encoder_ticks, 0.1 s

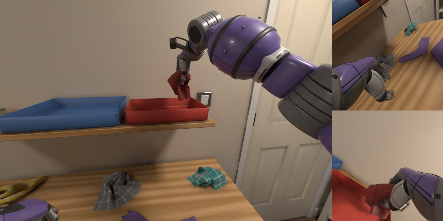R joints 136 23 -75 54 62 -69 31, 730 -158 1322, 38 0 -93, 93 0 38, 14, tips 14 27 125, 21 56 126, 4 56 125, -12 50 122. L joints 127 84 -108 132 70 -51 30, 425 245 982, 0 0 -100, -90 43 0, 32, tips 15 -23 124, 21 -70 125, 4 -70 125, -13 -70 121. Torso joints 437. Base. Head -9 17. Camera 176 -14 1366, 94 -14 -30, -15 -99 0
3600,2309,1199,2657,2753,1261,2402,14,14,27,125,21,56,126,4,56,125,-12,50,122,3498,3000,816,3551,2839,1469,2387,32,15,-23,124,21,-70,125,4,-70,125,-13,-70,121,437,0,0,2048,1950,2244

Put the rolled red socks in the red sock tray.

3587,2293,1200,2622,2744,1289,2389,0,15,30,124,21,54,125,4,54,125,-12,49,121,3498,3000,816,3552,2839,1469,2387,32,15,-24,124,21,-70,125,4,-70,125,-13,-70,121,438,0,0,2048,1951,2245
